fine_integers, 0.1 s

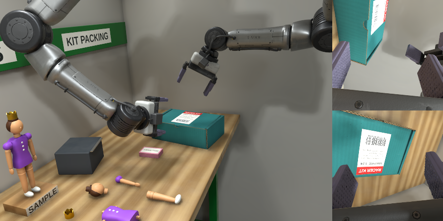R 256 193 209, -22 45 -86, -37 78 50, 94. L 111 248 140, 96 -7 -26, 26 -2 97, 94. Base. Camera -639 -207 445, 82 47 -31, 48 -88 -7
25646,19303,20904,6495,-28528,-7703,9357,11052,24799,14022,14414,13345,10301,9400,0,0,0

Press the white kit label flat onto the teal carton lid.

27023,20750,19370,6494,-28529,-7699,9356,11059,24803,14017,14411,13365,10295,9400,9,1,0
